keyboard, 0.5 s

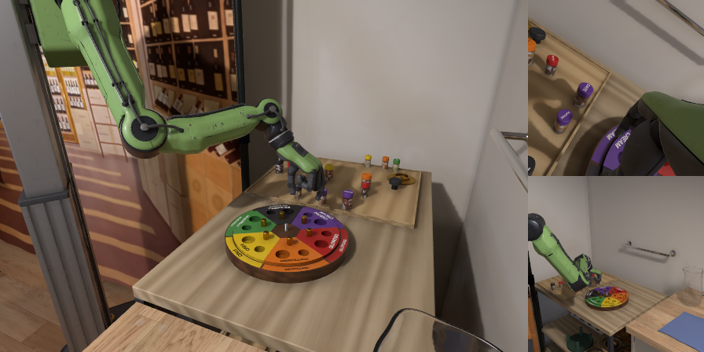R 100 370 771, 0 100 3, 87 2 -49, 34, tips 15 13 125, 15 81 126, 6 44 74, -10 40 66. Base. Camera 444, -1 38 92, 100 2 0

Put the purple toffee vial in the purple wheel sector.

> d46 r6 w45 k3 q14 x17 thumb 0 6 -1 index 1 -9 -1 middle 0 0 -2
